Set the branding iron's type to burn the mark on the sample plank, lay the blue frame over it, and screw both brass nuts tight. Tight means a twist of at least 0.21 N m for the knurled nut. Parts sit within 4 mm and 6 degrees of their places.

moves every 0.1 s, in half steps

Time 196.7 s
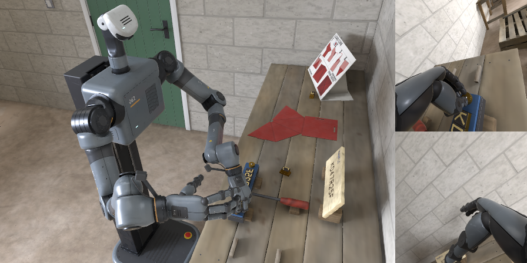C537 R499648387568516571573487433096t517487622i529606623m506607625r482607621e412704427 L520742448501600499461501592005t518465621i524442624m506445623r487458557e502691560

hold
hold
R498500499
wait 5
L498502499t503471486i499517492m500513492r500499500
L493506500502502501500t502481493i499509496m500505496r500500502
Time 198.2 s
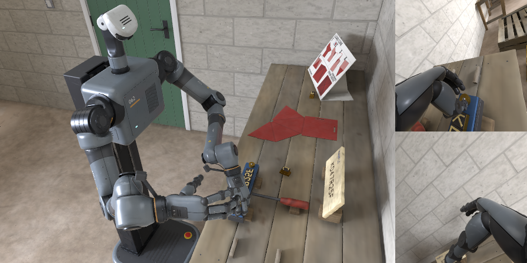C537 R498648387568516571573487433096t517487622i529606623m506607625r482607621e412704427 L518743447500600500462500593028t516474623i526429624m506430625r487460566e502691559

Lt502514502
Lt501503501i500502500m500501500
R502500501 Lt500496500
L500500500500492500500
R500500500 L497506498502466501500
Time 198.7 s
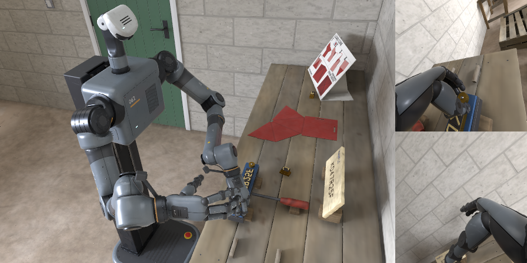C537 R499648387568516571573487433096t517487622i529606623m506607625r482607621e412704427 L518744447500600500456500590031t517478624i526431625m506431625r487460566e501692559

L492510497501442503500
L494508498502432501500t500499500
L498508499502428501500t501499500
L502508501500428500500e460522455
L502506501502428501500t501499499e464514449
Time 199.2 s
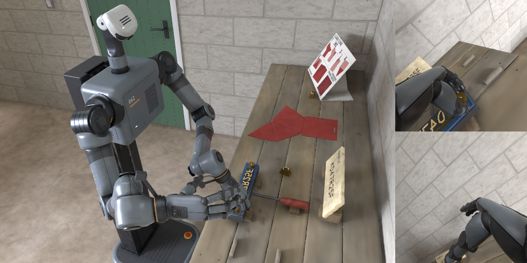C537 R499648387568516571573487433096t517487622i529606623m506607625r482607621e412704427 L517744447499600500411499546029t516476624i526431625m506431624r487460566e489700550

L502508504503428499500
L501508503503438499500
L501506503502464501500
Li500499500
L500506504
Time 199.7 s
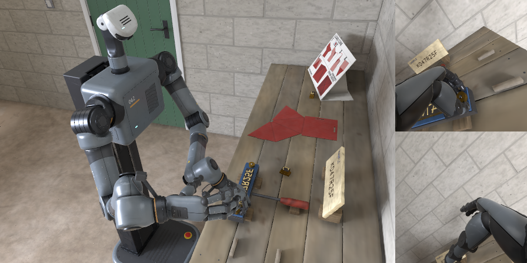C537 R499648387568516571573487433096t517487622i529606623m506607625r482607621e412704427 L517744447500600500401500511028t517475623i526431625m506430624r487460566e482702540

hold
L500506504t499498500i500504500m500499500
L506506506t499497500
L510506506502498501500i500505500
Lt500497500i500505500
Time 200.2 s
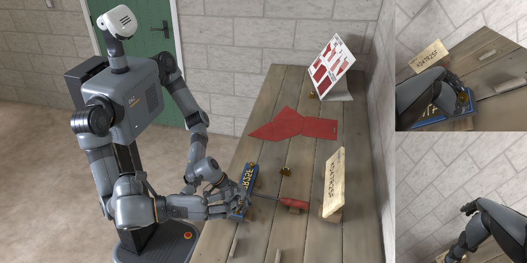C537 R499648387568516571573487433096t517487622i529606623m506607625r482607621e412704427 L518744447500600500401500510025t516474623i525435624m506430624r487460566e482702540

L504506505502504501500t501498500i500499500m500501500
L502506504501516498500t502482495i499507498m500508498r500499499
L502506504501528498500t504467487i499514495m500516494r500500497
L502506504502534501500t504461482i499519493m500517493
L505504503502534501500t504464483m500513494r500500497
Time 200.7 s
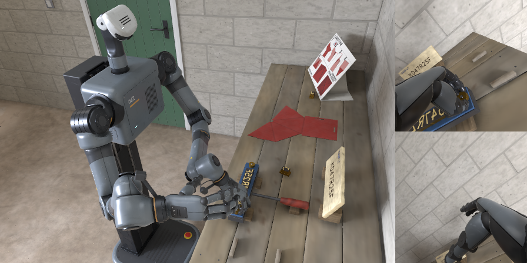C537 R498648387568516571573487433096t517487622i529606623m506607625r482607621e412704427 L518744448500600500405500531017t519470622i525436624m506436623r487460563e485702544

L505504503500534500500t503463483i498520493m500515494r500500497e526492530
L503504502500534500500r500500497
L504504500500534500500i498520492r500500497
L503504502500536500500t500463482r500500497
L503504502502536501500
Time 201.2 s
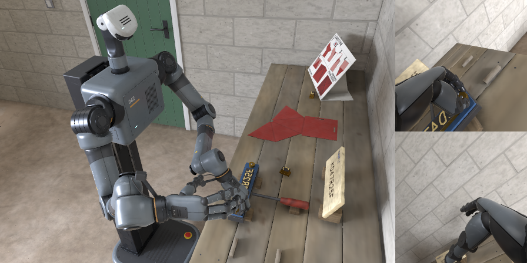C537 R499648387568516571573487433096t517487622i529606623m506607625r482607621e412704427 L518744447500600500419500559015t522469623i525437624m506436623r487460559e490700552

L503504502503536499500t498464482r500499498
L503504502500536500500
L503504502500532500500
L504504505500518500500t495465483r500499499
hold
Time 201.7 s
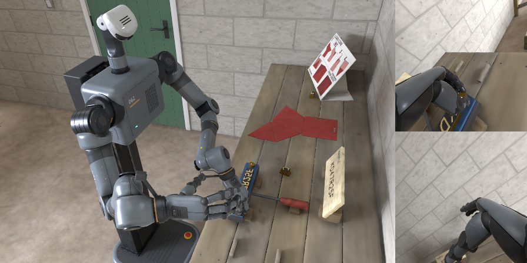C537 R499648387568516571573487433096t517487622i529606623m506607625r482607621e412704427 L518744447500600500435500576013t522467622i525439623m506435623r487458557e494698556

Lt494467483i499517493m500517492r500499499
hold
L507504504t497478491i499511496m500512495
L504506505t499495498i500503499m500503499
L500506504502500501500t500501500i500499500m500499500
Lt500501500i500499500m500499500
Lt499502500i500499500m500498500
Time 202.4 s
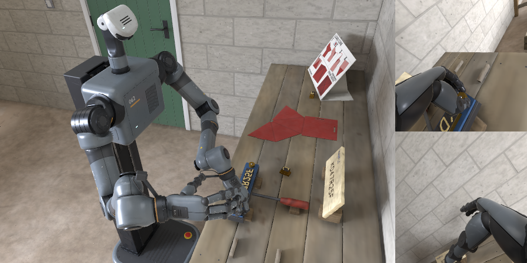C537 R499648387568516571573487433096t517487622i529606623m506607625r482607621e412704427 L518744447499600500434500576017t523469622i525437624m506433623r486458556e494698556

Lt499502500i500498500m500498500
L501502503t497509501i501492501m500493501r500501503
R500500500 L501488503t495517501i502484501m500486501r500501505
L504470505498498499500t494520501i502483501m500483501r500500506
L514456511488488493500t496510500i501492500m500492500r500501506e503498521
